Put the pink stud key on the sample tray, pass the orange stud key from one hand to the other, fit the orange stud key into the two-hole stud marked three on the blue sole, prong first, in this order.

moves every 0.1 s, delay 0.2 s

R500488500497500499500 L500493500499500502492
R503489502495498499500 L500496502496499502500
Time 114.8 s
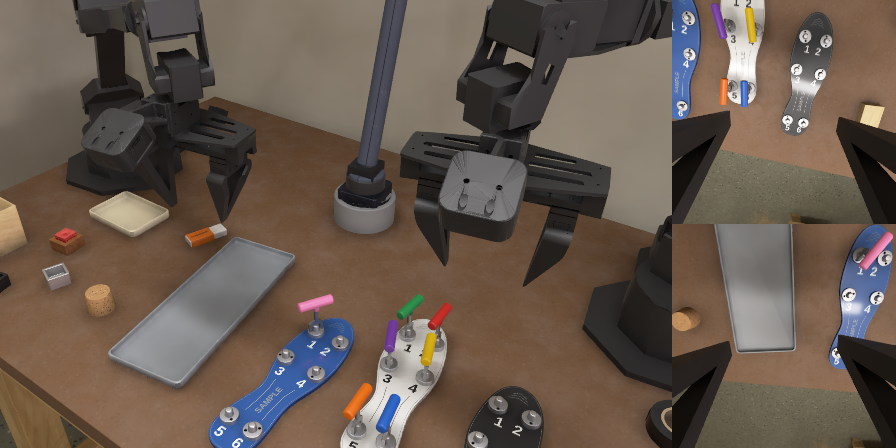C534 R462593393499600502589502455066 L533582354502600501589499454066

R508491504491495499500 L500500506492497502489
R516496508484489500500 L499508513485496503500
R526499511477483501497 L498515521477496506493
R535506513470475502500 L496525528469497510500
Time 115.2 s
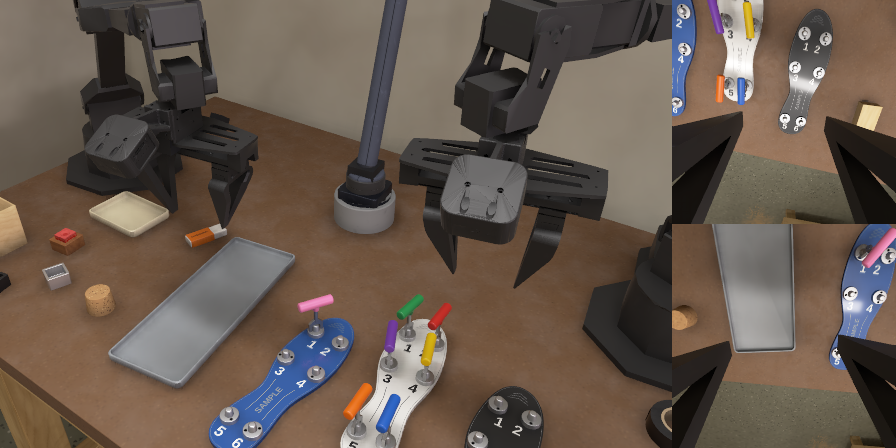C534 R463596393498600500590502456066 L533584354502600497590497457051

R542514515465468502500 L493534533464501516492
R545518516463462501500 L493537535465506520500
R546519516464458500500 L493535533469511522492
R543521514468458500500 L495527528476514521500
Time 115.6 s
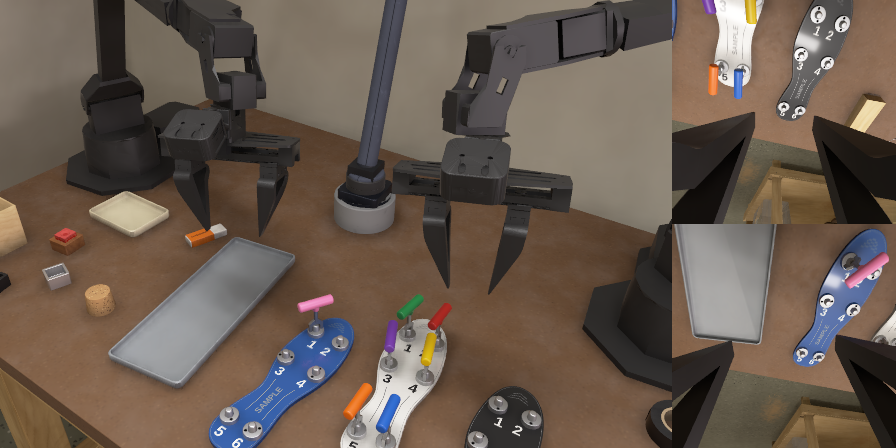C534 R473603397499596471598496482063 L532595362495594465593491465036

R538526510474462499500 L495518521484513517500
R530524504481469499500 L496508514490511512500
R523517498486477498500 L496501507
R516510492491486498500
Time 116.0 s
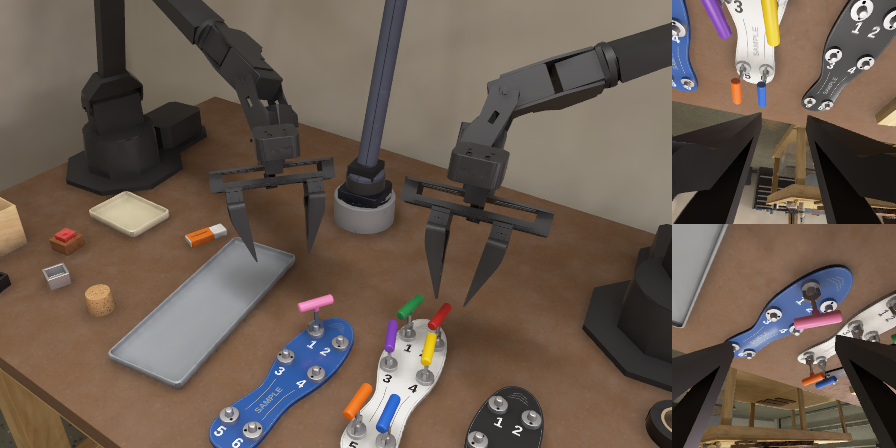C534 R486616402517582446596498528063 L530605371473579445589499455028

R511506489494493498500
R506500489
R503495490
L499494502500501503500
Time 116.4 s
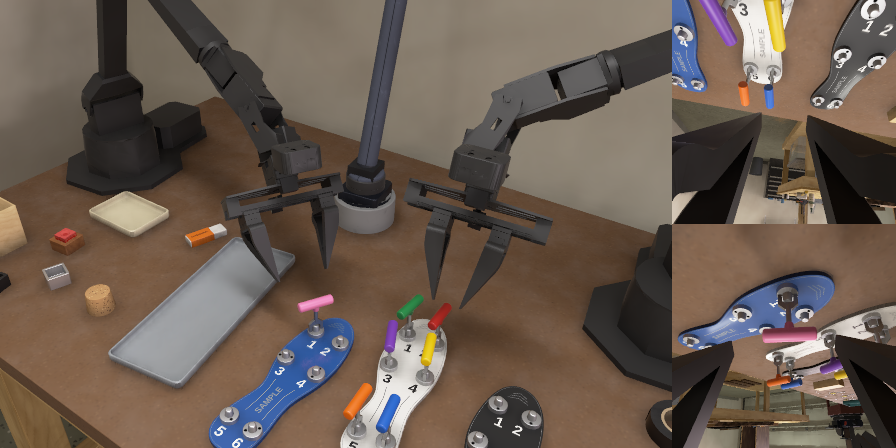C534 R492621401527577443591500542063 L530606372469577444587500452028

hold
hold
R504488492498500499500
R506489490501501499500
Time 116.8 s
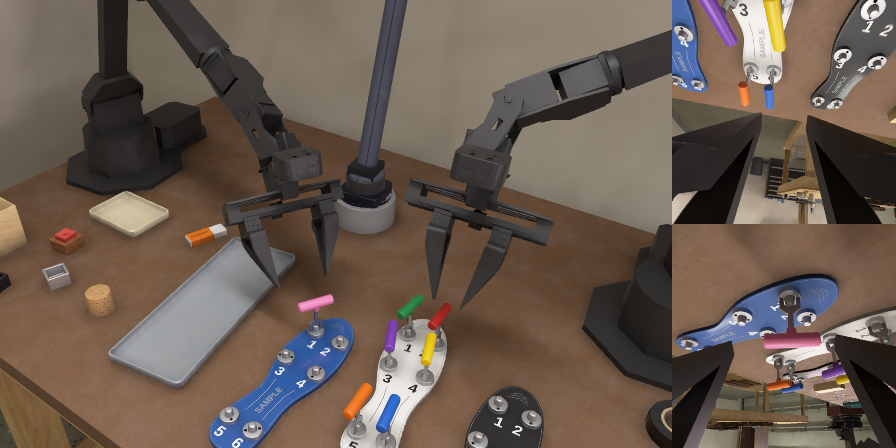C534 R491622400527577443591500542063 L530607372469577444587501451028

R509491488503502500500
R511493484504502500500
R512496482503502499500
R511499480
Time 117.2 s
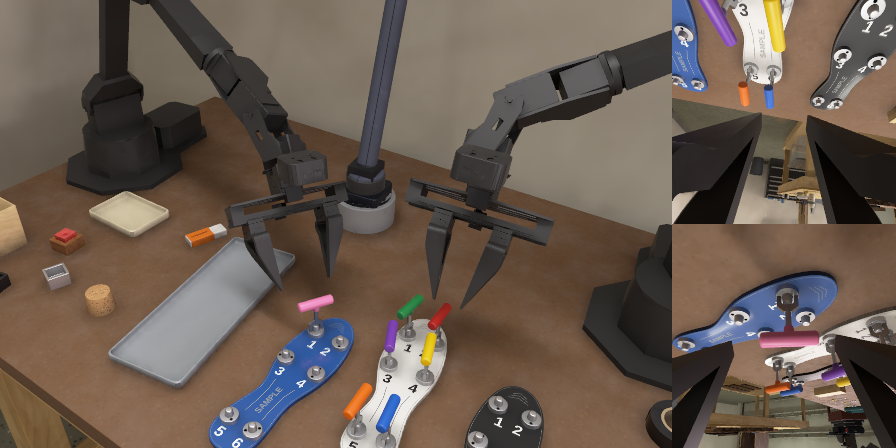C534 R493622399525580445591500542063 L530607372469577444587501451028

R509500481
R507499484
R505495488
hold
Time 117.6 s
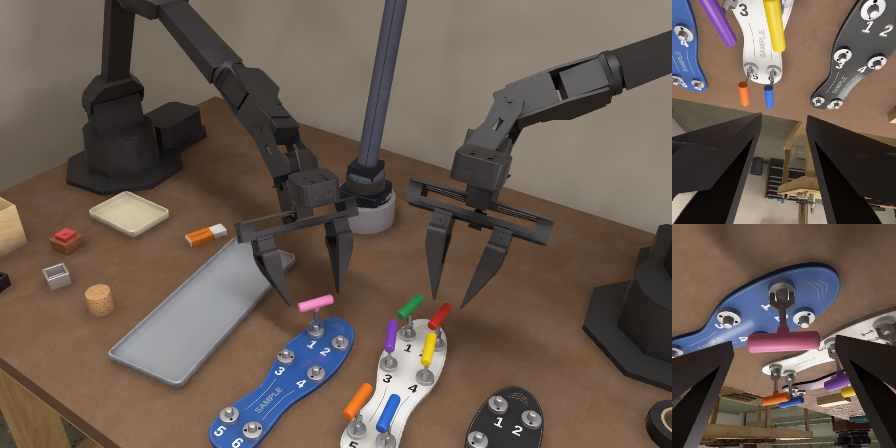C534 R496626395524582448591499541063 L530607372469577444587501451028

hold
hold
R503487493498500498471
hold
hold
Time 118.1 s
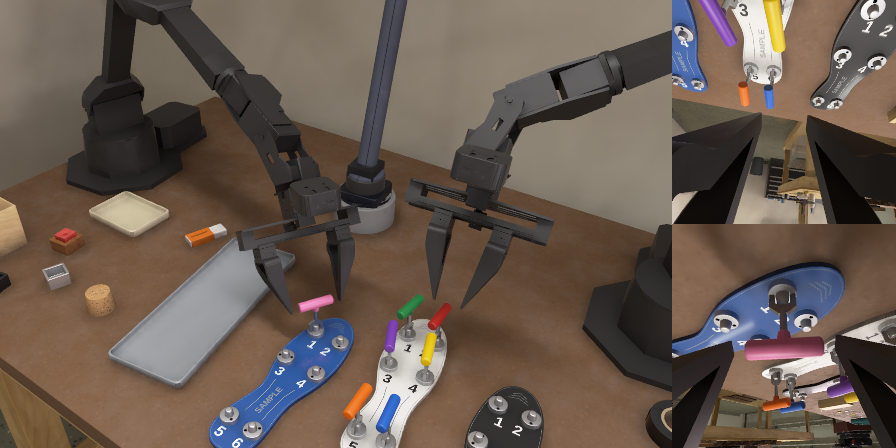C534 R496627394524582448591499540063 L530607372469577444587501451028

hold
R503488493497500498500
hold
R503485493
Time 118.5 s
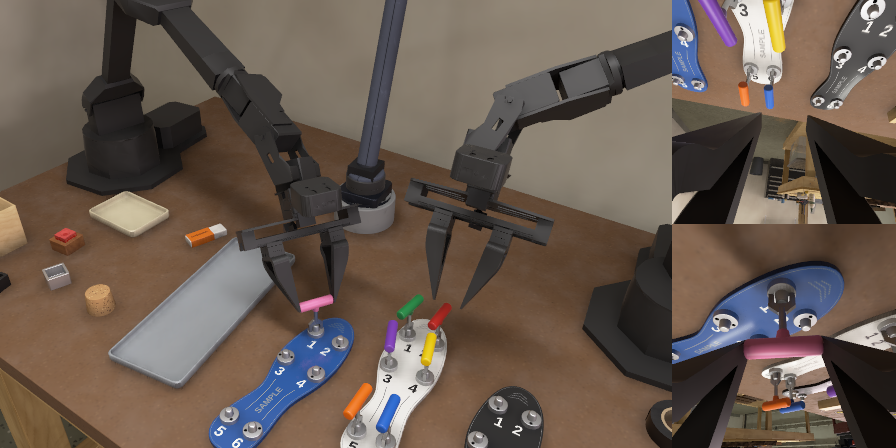C534 R496627394524582448591499540044 L530607372469577444587501451028

R502476494496500497500
R502467495
R503462495496500496500
R503460495
R504461494
hold
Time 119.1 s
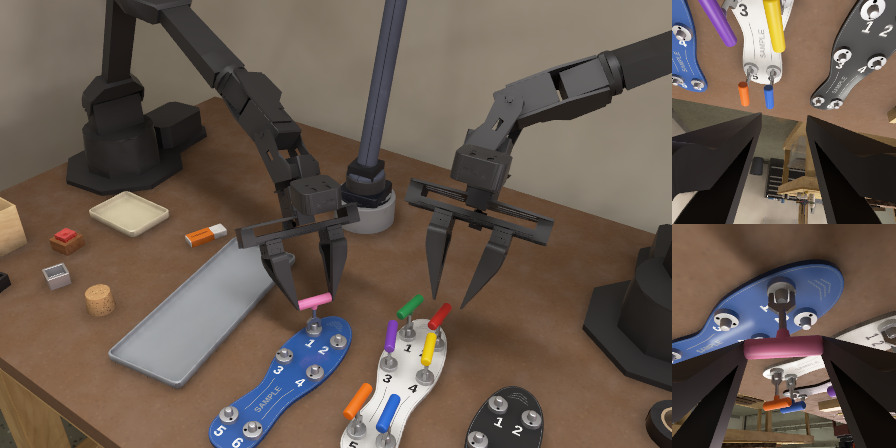C534 R496626394523583449591500541044 L530607372469577444587501451028

hold
hold
R502469494496501496500
R500468495498503497500
R494472497504508497500
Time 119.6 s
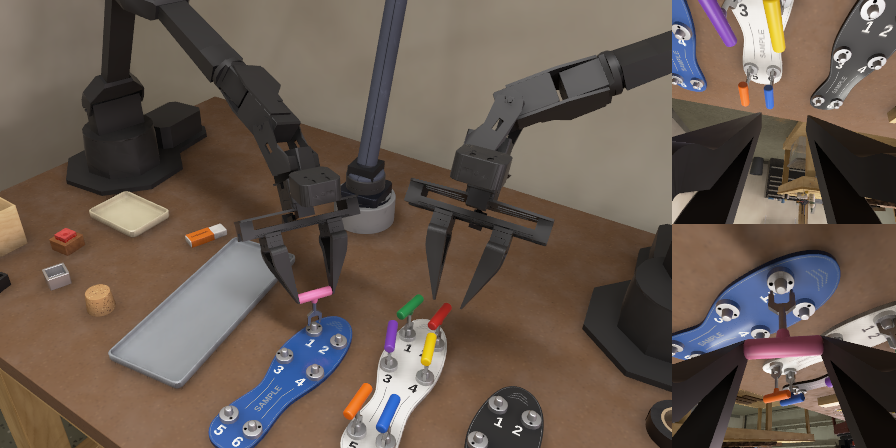C534 R496624394523583449591499540044 L530607372469577444587501451028

R488478498511514497500
R478481500519522497500
R470484501526528497500
R463490503533532497500
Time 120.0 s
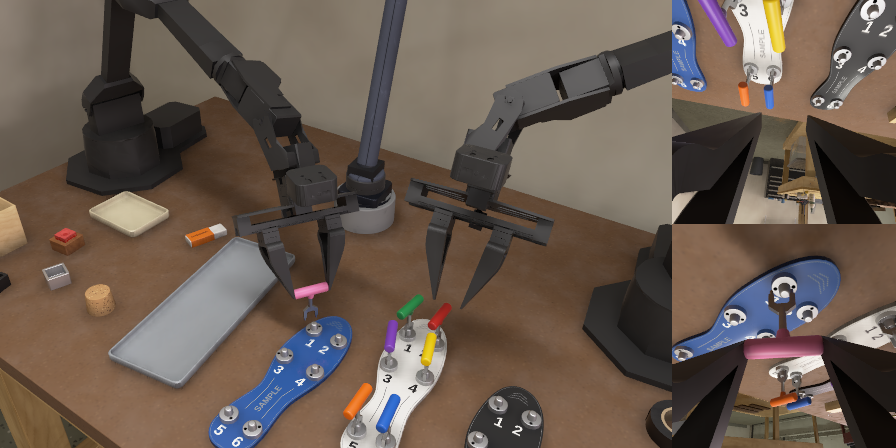C534 R494623395519586453594498535044 L530607372469577444587501451028

R458493505537533496500
R456494506541532495500
R454494507543530493500
R455494508544527492500
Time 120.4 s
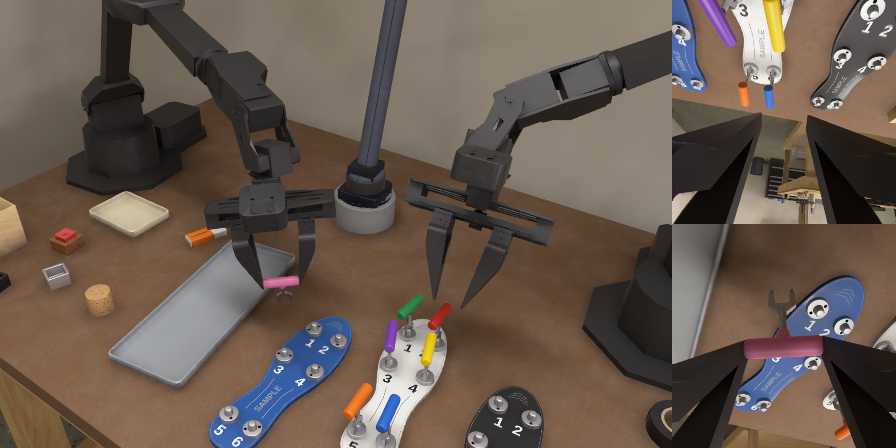C534 R483622398509598481600491501044 L530607372469577444587501451028

R457494508542524490500
R463498507537519490500
R470502505531514490500
R480507504522509492500
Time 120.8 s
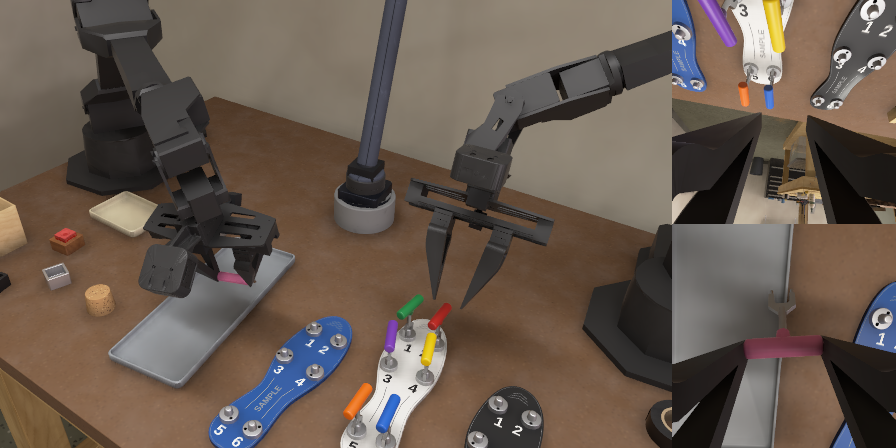C534 R468624401515595527594496465044 L530607372469577444587501451028

R489510504514505494500
R496508501
R501506500
hold
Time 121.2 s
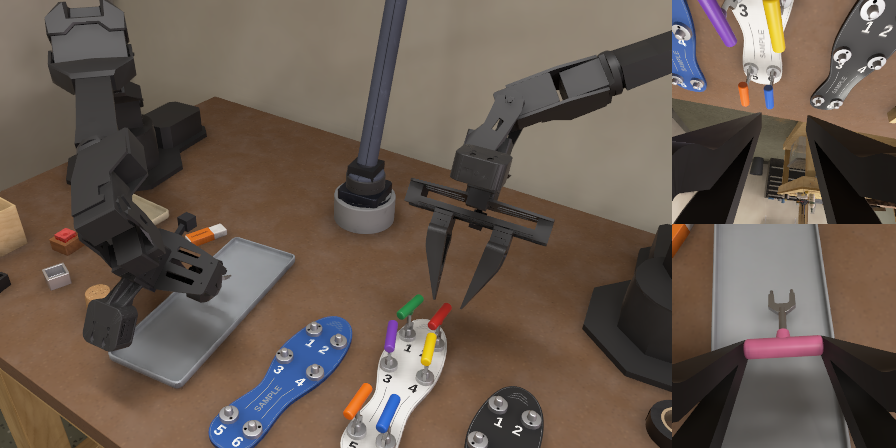C534 R458629403526581552588502453044 L530607372469577444587501451028

R501499499
hold
hold
R500498498499500499508
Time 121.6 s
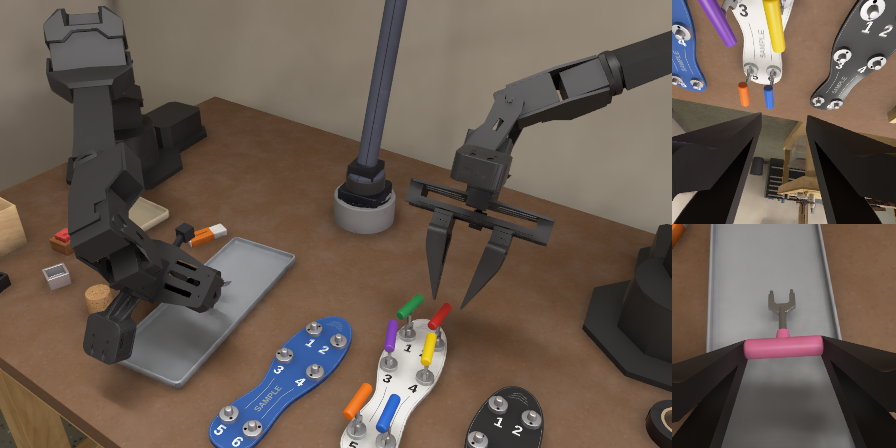C534 R458631403527580554588502452044 L530607372469577444587501451028

R500500498
R501505499499500500500
R501509499
R501513499
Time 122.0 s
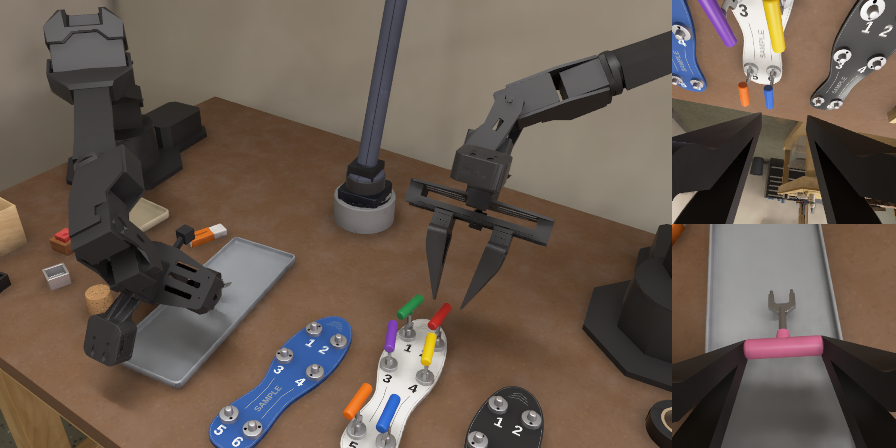C534 R458632403527580554588502452044 L530607372469577444587501451028

R500513498499499500500
R500510497
R499507497499499500512
R500502496
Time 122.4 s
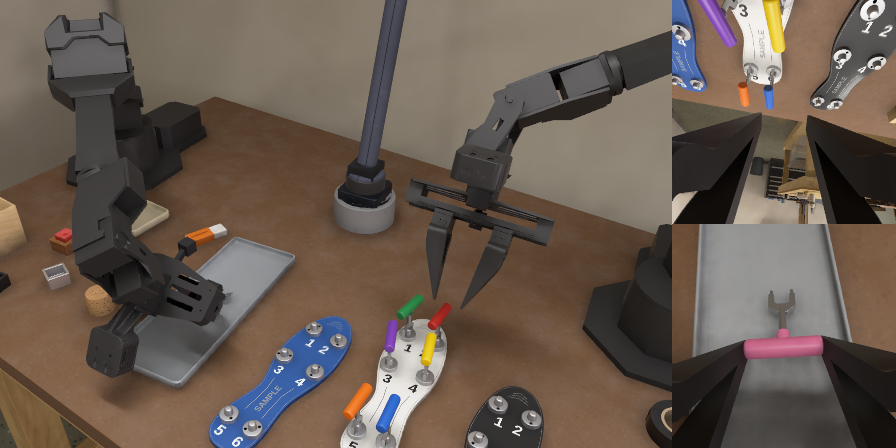C534 R458637403527580554588503452045 L530607372469577444587501451028

hold
R501495496497500499500
hold
hold
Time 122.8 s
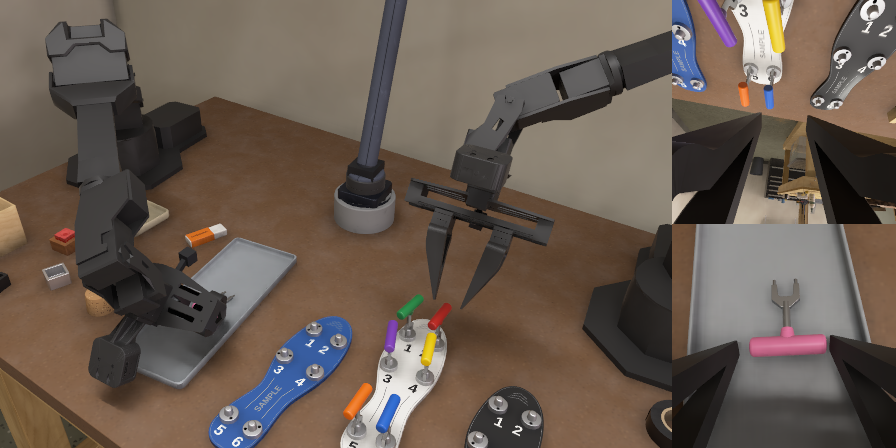C534 R458640403526579555588504452056 L530607372468577444587501451028

R501495496
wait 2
R501485494497500499500 L490498498499500502500
R501474492495501499500 L482503496
R500463490 L471510493
R500451487494502498495 L462512489
R501436483492506497500 L456516485
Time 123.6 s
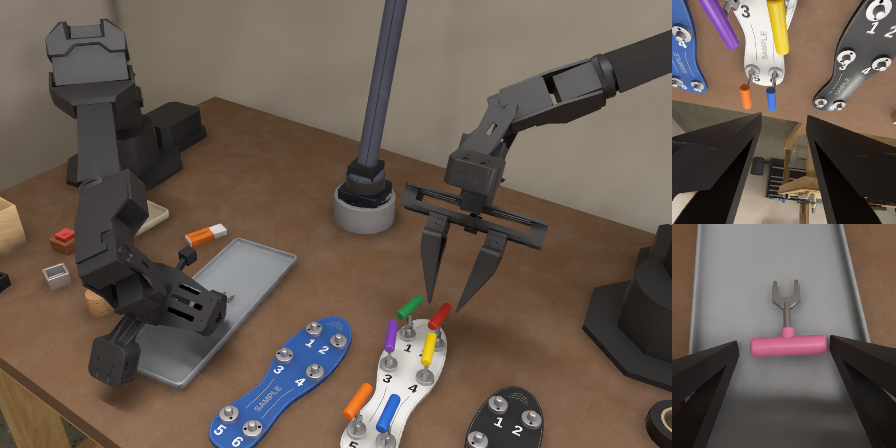C534 R458639403526579555588504452057 L528608372469577444587500451028

R502426479490512497489 L454519482
R506421475486522496500 L459519481
R511420472483531495489 L467516482
R516419469481540492500 L477511485
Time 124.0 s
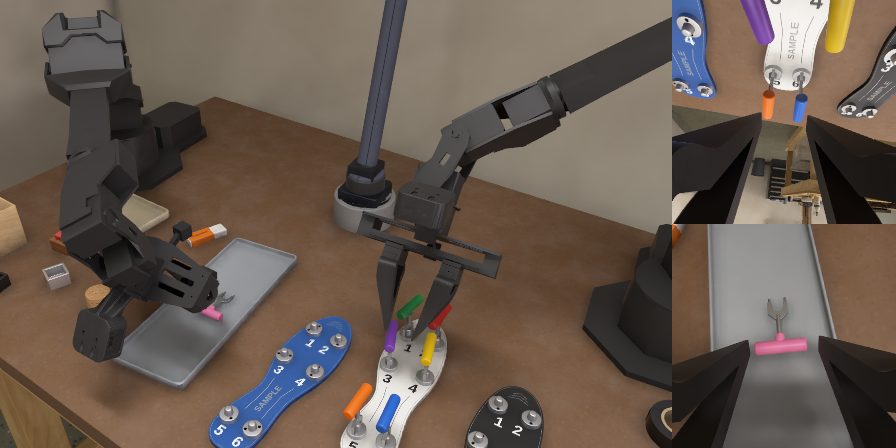C534 R458626400530581551584503446042 L516616368469577444587500451028

R519421470481546490495 L484506488
R520427472483546488500
R520433475485542487500
R516444481488533488500
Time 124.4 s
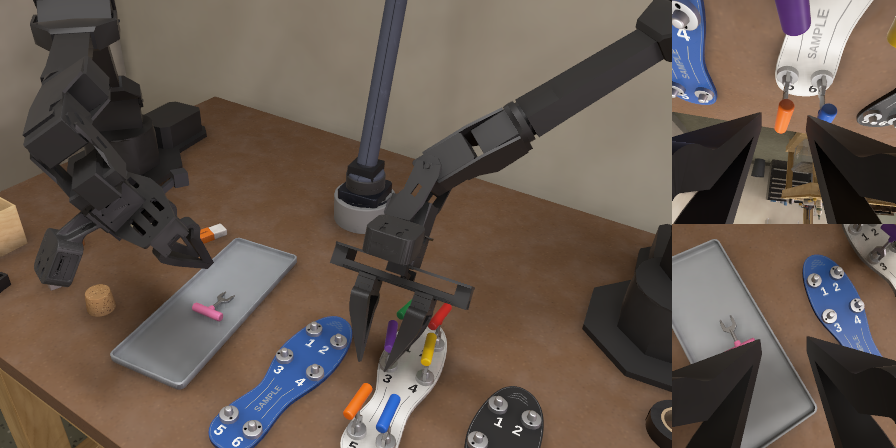C534 R464607391550585519552488416028 L511622364469577444587500451028

R513455487490523490500 L494493497
R510466494493513493500
hold
hold
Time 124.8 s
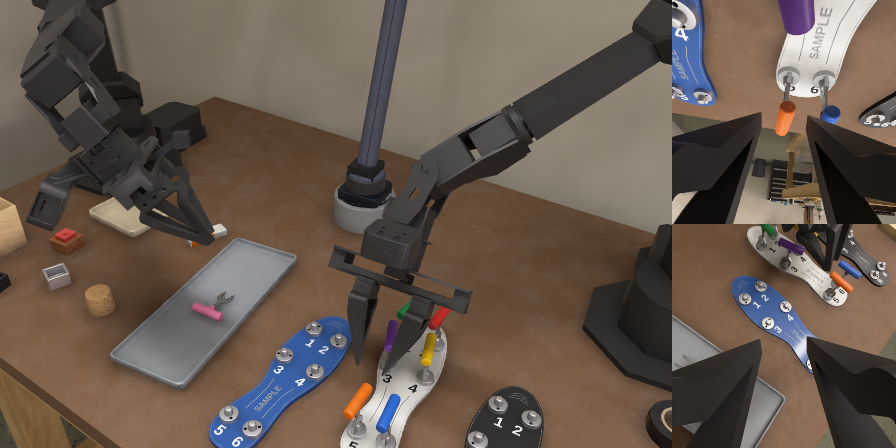C534 R468595384560579491517476405028 L510622364469577444587500451028

hold
L493497494499502500500
L492501490498504498500
L490505485497506497500
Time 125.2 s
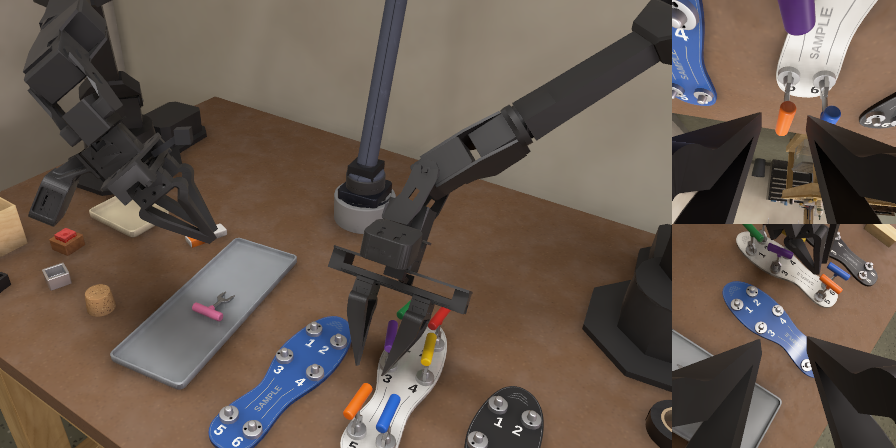C534 R468594383561578488514475404028 L510623364469577444587500451028

L488506483497506498500
L488505484498504500500
L489503487
hold
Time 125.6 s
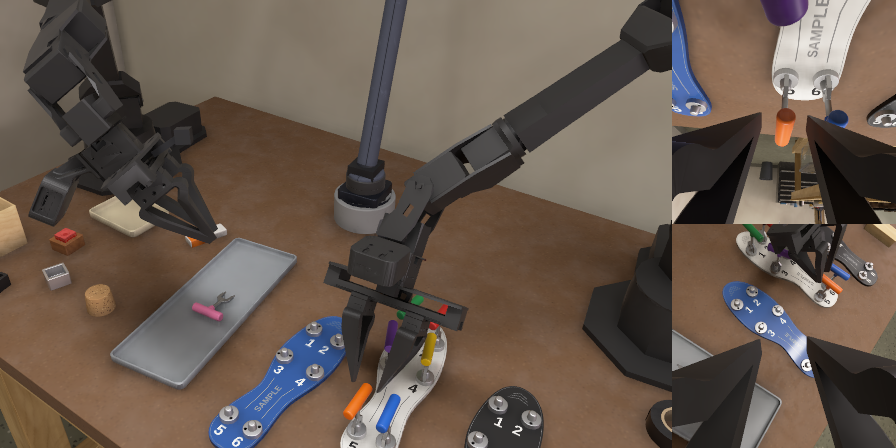C534 R468594383561578488514475404028 L509626361469577444584494446028

hold
hold
L494493496500499503500
hold
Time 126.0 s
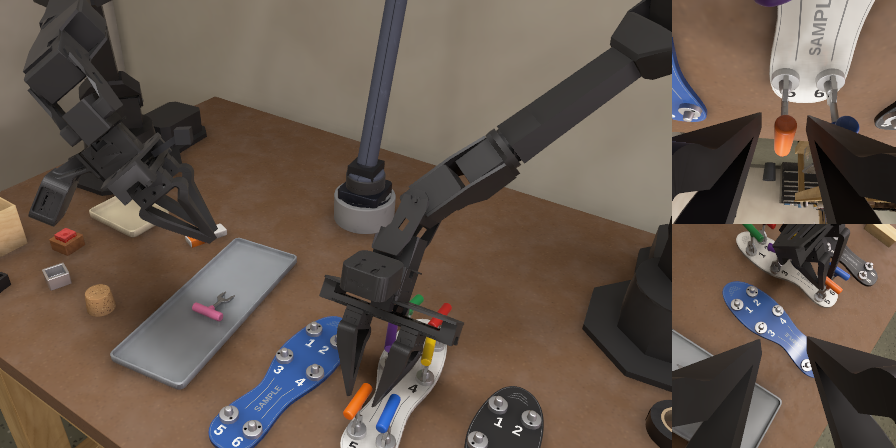C534 R468594383561578488514475404028 L508629359469577445583494445028

L495492496500499503472
L495492497
hold
hold
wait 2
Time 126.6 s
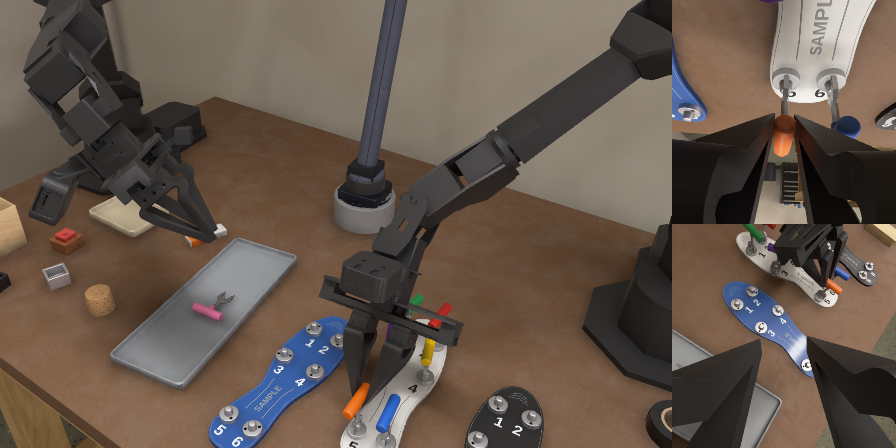C534 R468594383561578488514475404028 L508629359469577445583494445011

L495491497
L495485497499499504500
L494478498
L494474498
L494472498
L494475498
hold
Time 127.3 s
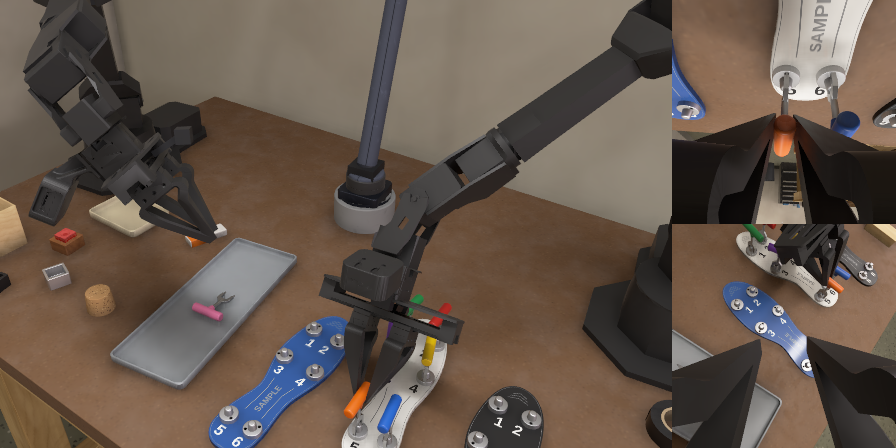C534 R468594383561578488514475404028 L508627359470577444583493445011

hold
hold
R502479502 L494480498
L493475499499501504500
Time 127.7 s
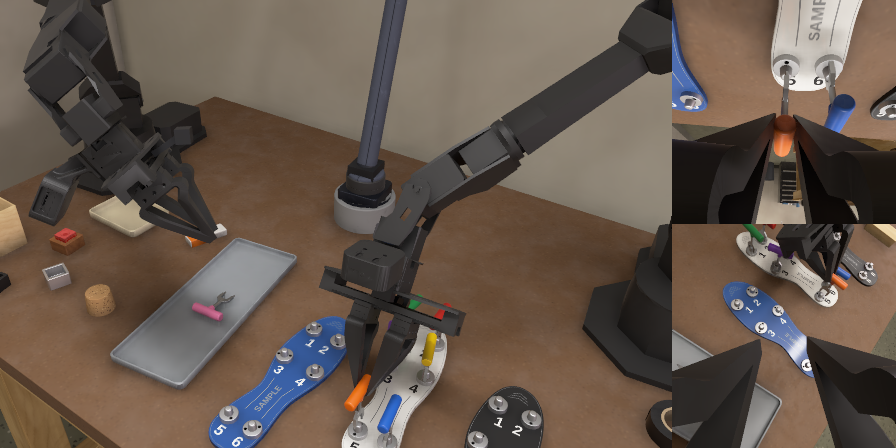C534 R468594383561578488514475404028 L508625359470577444584494446011

L489468504500505503500
L483462512501511501500
L474459523503521499500
R503480502 L466458533504530497500
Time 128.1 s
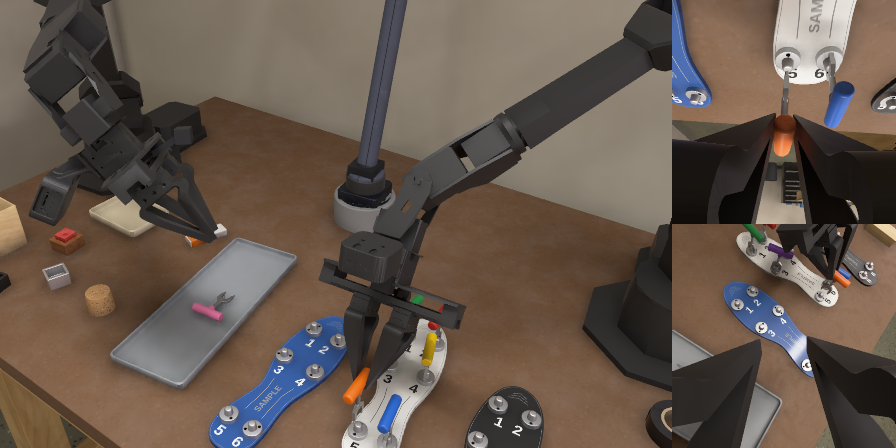C534 R468594383561578489514475404028 L507622359469578445582492443011

R505490501497500499500 L457464543505540497500
R508500500498500499500 L451470548505545498500
R512507499 L451473547504544501500
R515511499 L456477542503539503500
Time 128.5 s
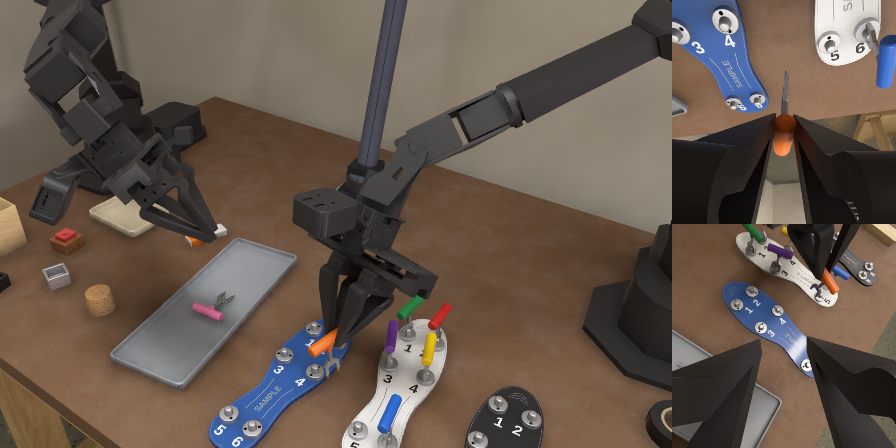C534 R469594383561578488514475404028 L498614368460583461555488417011

R515512499 L465479533502531505500
R514508500 L473480524502522507500
R510503500498499499500 L481482515501512506500
R507499500
